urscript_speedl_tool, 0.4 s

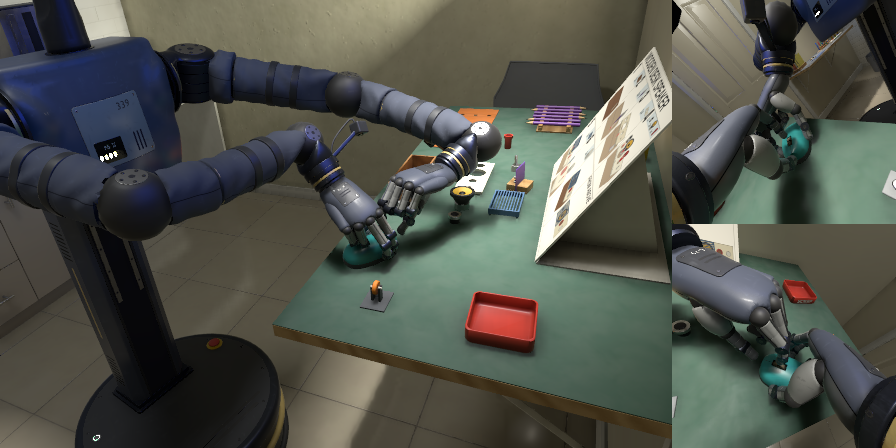R 32 469 762, 27 95 15, 49 0 -87, 49, tips 16 15 124, 25 78 125, 7 80 125, -10 41 57, -22 41 52. L 61 445 780, -45 86 -25, 75 51 42, 18, tips 15 -23 124, 15 -70 125, 6 -44 74, -10 -40 66, -21 -39 60. Camera 491, -5 49 87, 100 9 0

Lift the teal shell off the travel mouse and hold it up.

speedl(in_tool([0.000, 0.000, 0.000, 0.00, 0.00, 0.00]), a=5) # right
rq_move(164) # right
set_thumb([0.000, 0.000, 0.000]) # right
set_index([0.000, 0.000, 0.000]) # right
set_middle([0.000, 0.000, 0.000]) # right
set_ring([-0.002, 0.002, -0.002]) # right
set_little([-0.001, 0.002, -0.004]) # right
speedl(in_tool([0.003, 0.026, 0.027, 0.00, 0.00, 0.00]), a=5) # left
rq_move(207) # left
set_thumb([0.000, 0.000, 0.000]) # left
set_index([0.000, 0.000, 0.000]) # left
set_middle([0.000, 0.000, 0.000]) # left
set_ring([0.000, 0.000, 0.000]) # left
set_little([0.000, 0.000, 0.000]) # left
